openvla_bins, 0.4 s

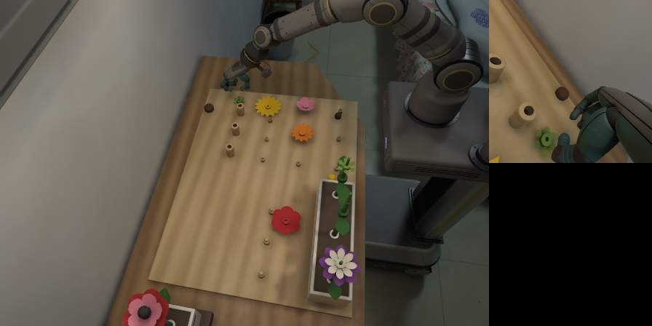R -26 -233 1110, 8 53 84, -100 6 5, 14, tips 14 21 91, 14 58 92, 5 37 62. Base. Camera 878, -7 -53 -85

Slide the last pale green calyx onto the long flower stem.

129 132 136 128 128 128 46 128 128 128 128 128 128 128 128 128 128 128 128
